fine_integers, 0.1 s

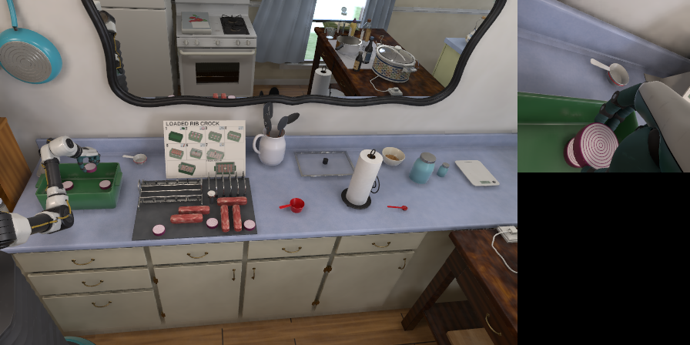R 559 -459 151, 0 0 -100, 63 -78 0, 47, tips 15 13 124, 24 75 126, 6 76 125, -10 43 56, -22 42 51. Base. Camera -907 -535 1312, 65 -37 -66, -44 -89 7
55887,-45916,15116,29599,10394,-26,4698,1540,1333,12445,2387,7483,12565,648,7579,12535,-1041,4258,5605,-2179,4183,5112,0,0,0

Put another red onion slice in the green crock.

56146,-45534,15130,29695,10137,-29,3217,1643,2986,12245,2290,6708,12454,641,6708,12276,-1072,4258,5581,-2113,4107,5145,1,1,1
